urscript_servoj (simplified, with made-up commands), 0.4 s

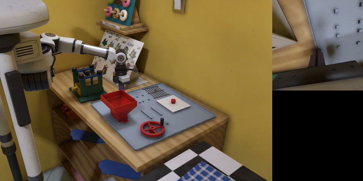R joints -62 94 103 101 88 76 -29, 738 111 18, 0 0 -100, -17 -99 0, 3. Torso joints 628. Base. Camera -77 -887 693, 61 65 -46, 73 -68 1
servoj([-1.0768, 1.6461, 1.8047, 1.7586, 1.5424, 1.3240, -0.4987])
rq_move(248)
set_torso([0.628])
set_base([0.000, 0.000, 0.0000])

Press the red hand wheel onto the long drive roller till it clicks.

servoj([-1.1131, 1.6587, 1.8107, 1.8651, 1.5517, 1.3167, -0.6074])
rq_move(247)
set_base([0.000, 0.000, -0.0003])
